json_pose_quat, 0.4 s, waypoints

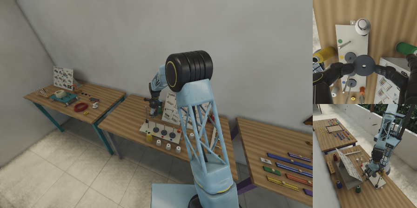R 711 243 148, 1 1 -100, 94 -35 1, 44, tips 0 -37 159, 30 108 169, 0 31 161, -30 108 170. Base. Camera 26 206 827, 77 3 -64, 3 -100 0
{"arm": {"position": [0.711, 0.243, 0.148], "rotation": [0.001, -0.821, -0.570, -0.007], "gripper": 0.044, "thumb": [0.000, -0.037, 0.159], "index": [0.030, 0.108, 0.169], "middle": [0.000, 0.031, 0.161], "ring": [-0.030, 0.108, 0.170]}, "base": [0.000, 0.000, 0.000]}

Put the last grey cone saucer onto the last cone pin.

{"arm": {"position": [0.639, 0.271, 0.152], "rotation": [0.001, -0.910, -0.414, 0.001], "gripper": 0.030, "thumb": [0.000, -0.035, 0.158], "index": [0.030, 0.109, 0.169], "middle": [0.000, 0.027, 0.159], "ring": [-0.030, 0.110, 0.168]}, "base": [0.000, 0.000, 0.001]}
